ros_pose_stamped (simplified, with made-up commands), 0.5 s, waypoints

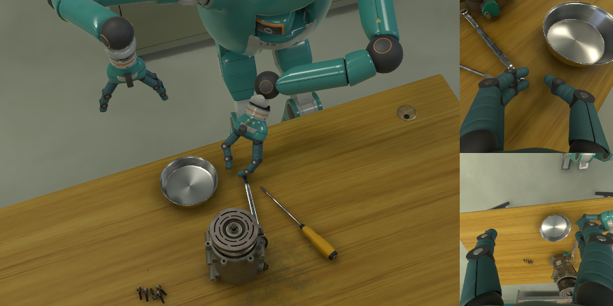R 356 -452 273, 0 0 -100, 0 100 0, 126, tips 0 -75 146, 12 74 147, -12 74 147. L 467 -234 29, 48 -52 -70, -74 -67 0, 24, tips 0 21 145, 12 -20 147, -12 -20 147. Camera 1522 -479 1729, -54 12 -83, 28 96 -4
right_pose: {position: {x: 0.3562, y: -0.4524, z: 0.2733}, orientation: {x: 0.000, y: 1.000, z: 0.000, w: 0.000}}
right_gripper: {position: 0.1261}
right_thumb: {thumb_x: 0.0000, thumb_y: -0.0749, thumb_z: 0.1456}
right_index: {index_x: 0.0115, index_y: 0.0736, index_z: 0.1468}
right_middle: {middle_x: -0.0115, middle_y: 0.0736, middle_z: 0.1467}
left_pose: {position: {x: 0.4666, y: -0.2345, z: 0.0294}, orientation: {x: 0.845, y: -0.373, z: 0.352, w: 0.153}}
left_gripper: {position: 0.0238}
left_thumb: {thumb_x: 0.0000, thumb_y: 0.0211, thumb_z: 0.1452}
left_index: {index_x: 0.0115, index_y: -0.0199, index_z: 0.1467}
left_middle: {middle_x: -0.0115, middle_y: -0.0196, middle_z: 0.1467}

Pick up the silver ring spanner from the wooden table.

right_pose: {position: {x: 0.3566, y: -0.4525, z: 0.2732}, orientation: {x: 0.000, y: 1.000, z: 0.000, w: 0.000}}
left_pose: {position: {x: 0.4350, y: -0.2236, z: 0.0254}, orientation: {x: 0.842, y: -0.382, z: 0.346, w: 0.157}}
left_gripper: {position: 0.0245}
left_thumb: {thumb_x: 0.0000, thumb_y: 0.0213, thumb_z: 0.1453}
left_index: {index_x: 0.0115, index_y: -0.0204, index_z: 0.1462}
left_middle: {middle_x: -0.0115, middle_y: -0.0211, middle_z: 0.1472}
